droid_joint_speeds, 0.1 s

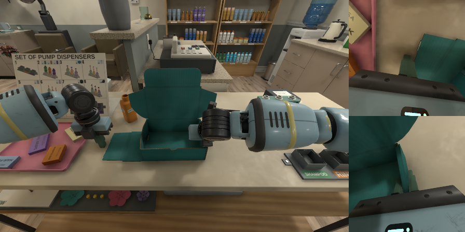R joints 126 29 -102 106 54 -73 85, 602 -102 824, 57 1 -82, 2 -100 0, 9. L joints 121 46 -91 90 88 -87 45, 573 281 812, 1 0 -100, 3 -100 0, 0. Torso joints 312. Base. Camera 228 0 1225, 78 0 -62, 0 -100 0

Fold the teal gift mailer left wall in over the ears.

[0.00, 0.00, 0.00, 0.00, 0.00, 0.00, 0.00, 0.94, 0.00, -0.04, 0.01, 0.02, -0.01, -0.01, 0.07, 1.00, -0.001, 0.000, 0.000, 0.00]
